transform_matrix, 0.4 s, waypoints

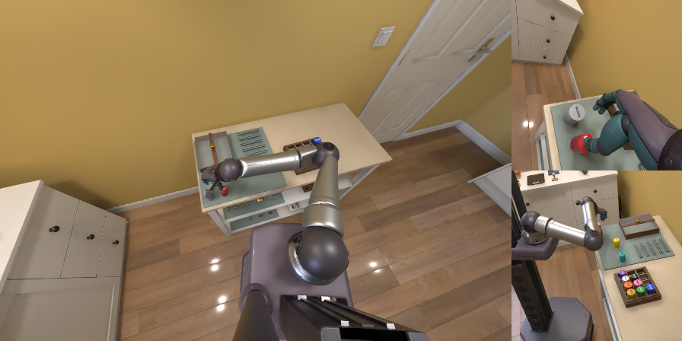R 347 363 108, -1 0 -100, 46 89 0, 56, tips 15 11 124, 23 82 126, 7 82 125, -10 40 66, -21 39 59. Base. Camera 10 158 812, 51 2 -86, 4 -100 0
matrix: -0.886 0.463 -0.005 0.347 0.463 0.886 -0.001 0.363 0.004 -0.003 -1.000 0.108; gripper: 0.056; thumb: 0.015 0.011 0.124; index: 0.023 0.082 0.126; middle: 0.007 0.082 0.125; ring: -0.010 0.040 0.066; little: -0.021 0.039 0.059
base: 0.000 0.000 0.000

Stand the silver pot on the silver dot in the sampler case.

matrix: -0.886 0.463 -0.004 0.327 0.463 0.886 0.003 0.398 0.005 0.001 -1.000 0.091
